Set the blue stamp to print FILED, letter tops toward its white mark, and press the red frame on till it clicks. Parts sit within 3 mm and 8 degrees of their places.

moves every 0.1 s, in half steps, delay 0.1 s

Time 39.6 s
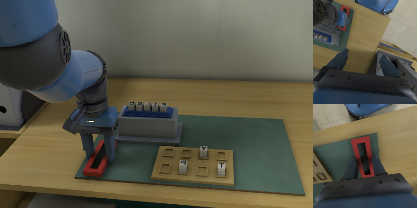C528 R460624418500600500402500518042e461530347 L424566441500600500400500500094e382514374

R511426512502542504500
R527414525503566507500
R545414541504588508500
R561424557507600507500
R575442568508602506500
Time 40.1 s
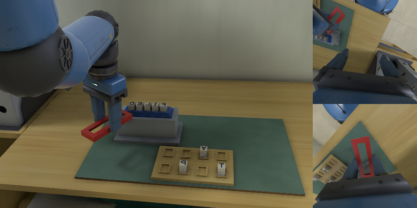C528 R468602426495600505429493570042e462530344 L424566441500600500400500500094e382514374

R577464572508600503500
R575484568509596501500
R563506556509578501500
R546524540507554500500
R526530522504532498500
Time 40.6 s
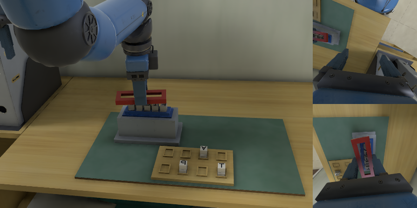C528 R487598444500599514506486599042e467527357 L424566441500600500400500500094e382514374

R510526507
R500518500
R498510499500500500500
R500504500
hold
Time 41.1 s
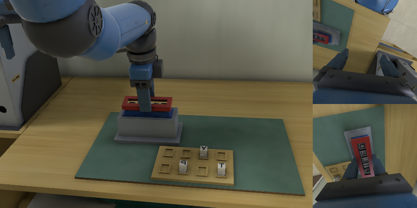C528 R489603445503599515515485598042e469525361 L424566441500600500400500500094e382514374

hold
hold
R500504500
R500506500
R500506500
R500504500
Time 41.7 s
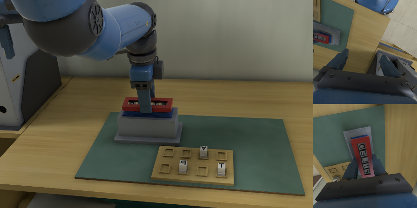C528 R489604446503599515515485598042e469525362 L424566441500600500400500500094e382514374

R501502503
R501500506
R501502503489500502500
R500502500478500505500
R500502500473500504500
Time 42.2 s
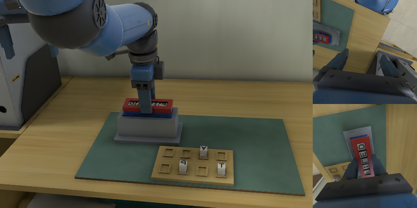C528 R489605446502600509515491598042e470524365 L424566441500600500400500500094e382514374

R503502499475500505500
R503502499484500506500
R500500500492500504500
R497500501
R494502501
